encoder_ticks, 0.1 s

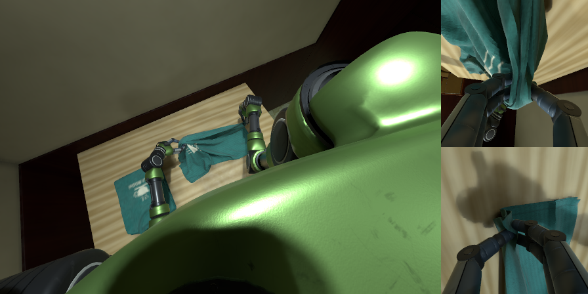R joints 33 4 85 14 -66 147, 442 -448 92, -22 1 -97, -97 6 22, 0, tips 0 -8 144, 12 4 146, -12 5 146. L joints -13 -9 96 34 -36 -160, 483 -9 158, 7 -74 -67, 99 11 -1, 6, tips 0 19 145, 12 -4 147, -12 -4 146. Torso joints 795. Base. Camera 82 -30 975, 31 -19 -93, -52 -85 0
2428,2098,3018,2209,1295,3721,0,0,-8,144,12,4,146,-12,5,146,1900,1950,3144,2433,1641,222,6,0,19,145,12,-4,147,-12,-4,146,795,0,0,2048

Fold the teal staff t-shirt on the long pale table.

2428,2098,3018,2209,1295,3721,0,0,18,127,12,-16,134,-12,-16,134,1895,1948,3155,2421,1638,237,0,0,-9,130,12,19,134,-12,18,134,795,0,0,2048
